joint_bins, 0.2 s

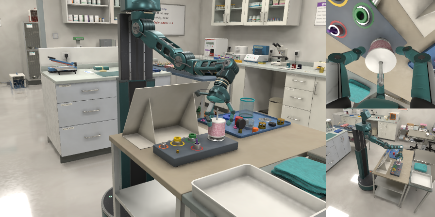R joints -26 57 39 -40 -96 -93, 620 189 122, 0 0 -100, -43 91 0, 82, tips 0 -49 152, 43 25 153, -43 25 152. Torso joints 730. Base. Camera 1700 -431 508, -91 31 -26, 32 95 1

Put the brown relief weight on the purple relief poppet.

128 128 128 128 128 128 204 128 113 129 142 136 129 114 136 129 128 128 128 128
